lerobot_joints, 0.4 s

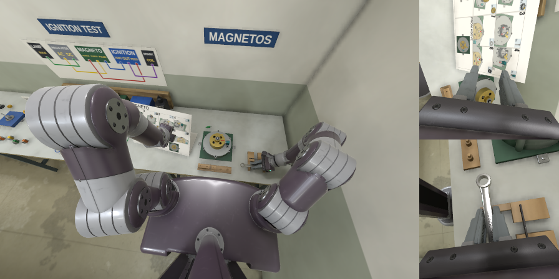R joints 34 47 56 72 51 40 6, 327 -234 847, 0 61 -79, 100 0 0, 17. L joints 12 -19 47 134 0 -18 -114, 354 249 1096, 57 12 -81, 81 -25 53, 40. Torso joints 828. Base. Camera 8 7 1687, 49 6 -87, 11 -99 0
{"right_j1.pos": 34.2, "right_j2.pos": 46.9, "right_j3.pos": 55.8, "right_j4.pos": 72.3, "right_j5.pos": 50.8, "right_j6.pos": 40.5, "right_j7.pos": 6.2, "right_grip.pos": 18, "left_j1.pos": 11.7, "left_j2.pos": -18.6, "left_j3.pos": 46.7, "left_j4.pos": 134.5, "left_j5.pos": -0.1, "left_j6.pos": -18.4, "left_j7.pos": -114.0, "left_grip.pos": 43, "t1.pos": 828.4, "forward.pos": 0.0, "left.pos": 0.0, "turn_left.pos": 0.0}

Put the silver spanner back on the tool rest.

{"right_j1.pos": 33.8, "right_j2.pos": 51.3, "right_j3.pos": 55.4, "right_j4.pos": 68.8, "right_j5.pos": 51.4, "right_j6.pos": 38.8, "right_j7.pos": 6.2, "right_grip.pos": 0, "left_j1.pos": 11.7, "left_j2.pos": -18.6, "left_j3.pos": 46.8, "left_j4.pos": 134.5, "left_j5.pos": -0.1, "left_j6.pos": -18.4, "left_j7.pos": -114.0, "left_grip.pos": 43, "t1.pos": 828.5, "forward.pos": 0.1, "left.pos": 0.0, "turn_left.pos": 0.0}
